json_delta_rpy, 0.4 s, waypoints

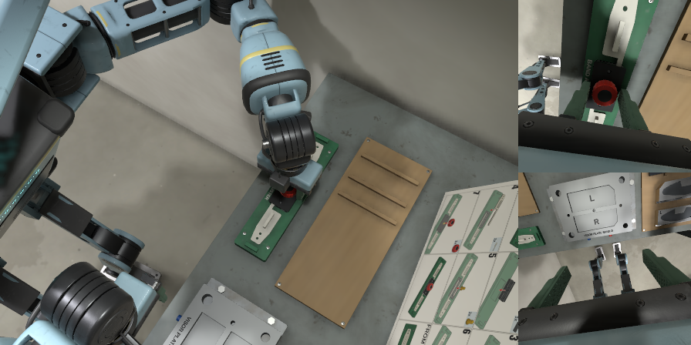R 430 -47 258, 0 0 -100, 0 -100 0, 110. L 474 332 31, 1 0 -100, 100 -6 1, 44. Base. Camera 653 -46 1044, -22 34 -91, 87 48 -3

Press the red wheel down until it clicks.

{"left": {"position": {"x": 0.0, "y": 0.0, "z": 11.0}, "grip": 0.45}}
